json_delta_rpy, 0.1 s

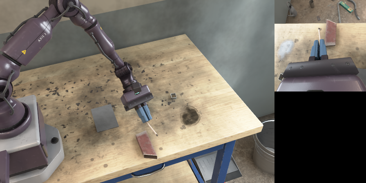R 409 -32 66, 16 -79 -59, -98 -20 1, 4. Camera 217 -669 805, 19 71 -68, 95 -31 -6

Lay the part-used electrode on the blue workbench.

{"arm": {"position": {"x": 9.8, "y": -8.2, "z": -5.7}, "rotation": {"roll": 0.0, "pitch": 0.0, "yaw": 0.6}, "grip": 0.00}}
